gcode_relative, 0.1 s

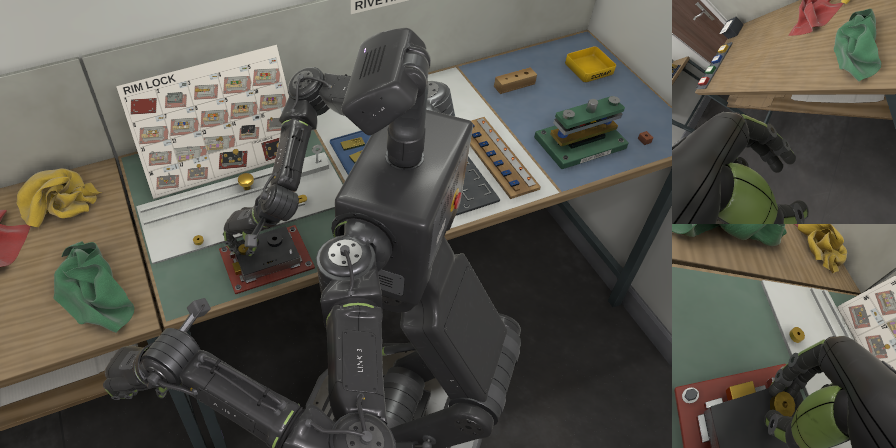R 395 15 871, 0 1 -100, 100 -2 0, 16, tips 16 34 124, 24 62 125, 6 68 125, -10 40 61, -21 39 55. L 300 485 1100, 0 -1 -100, -100 0 0, 36, tips 15 -21 125, 24 -72 126, 6 -72 126, -10 -40 66, -22 -39 60. Base. Camera -233 861 2169, 27 -59 -76, -92 -39 -2

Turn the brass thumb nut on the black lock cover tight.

T1 G91 G1 X0.7 Y0.2 Z0.0 A-0.1 B0.1 C-11.0 S0.3
T1 M100 (thumb) 0.3 1.9 -1.0
T1 M100 (index) -0.5 -1.1 -0.9
T1 M100 (middle) 0.1 -1.4 -1.1
T2 G91 G1 X0.0 Y0.0 Z0.0 A0.0 B0.0 C0.0 S36.5
